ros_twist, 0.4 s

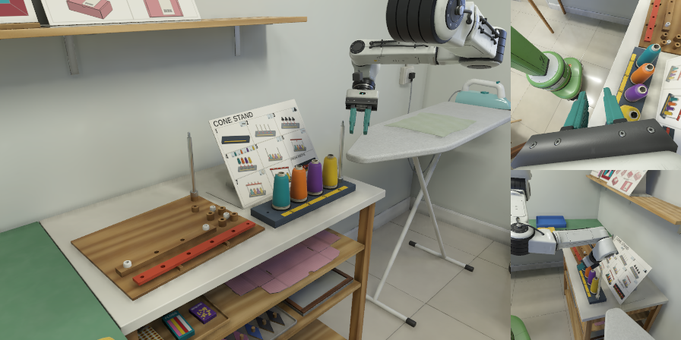R 519 -329 1045, -12 60 -79, 98 20 0, 30. Base. Camera 218 852 1396, 45 -81 -38, -88 -48 -2

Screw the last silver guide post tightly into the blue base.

twist: {linear: {x: 0.041, y: 0.110, z: 0.010}, angular: {x: -0.15, y: -0.05, z: 0.70}}
gripper: {position: 0.030}
cmd_vel: {linear: {x: 0.000, y: 0.000}, angular: {z: 0.000}}
